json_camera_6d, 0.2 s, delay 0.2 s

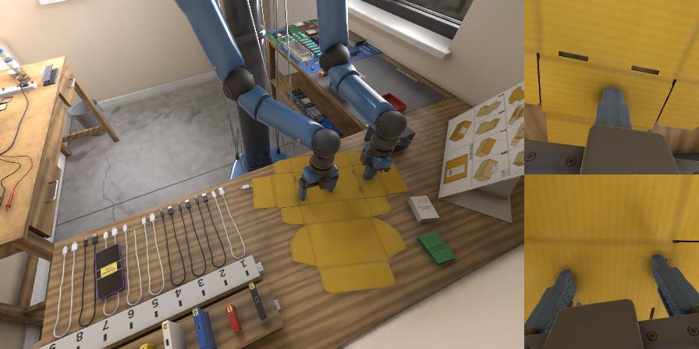R 181 58 799, 7 62 78, -95 27 -14, 90. L 368 4 826, 7 63 78, -10 -77 63, 0. Base. Camera 688, -6 -62 -78
{"right": {"position": [0.181, 0.058, 0.799], "rotation": [0.299, 0.733, -0.611, -0.952, 0.273, -0.138], "gripper": 0.090}, "left": {"position": [0.368, 0.004, 0.826], "rotation": [-0.992, 0.122, -0.007, -0.099, -0.771, 0.629], "gripper": 0.000}, "base": [0.000, 0.000, 0.000]}

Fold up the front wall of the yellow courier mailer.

{"right": {"position": [0.145, 0.052, 0.815], "rotation": [0.413, 0.697, -0.586, -0.909, 0.361, -0.211], "gripper": 0.090}, "left": {"position": [0.324, -0.019, 0.854], "rotation": [-0.975, 0.204, -0.083, -0.211, -0.759, 0.615], "gripper": 0.000}, "base": [0.000, -0.001, -0.001]}
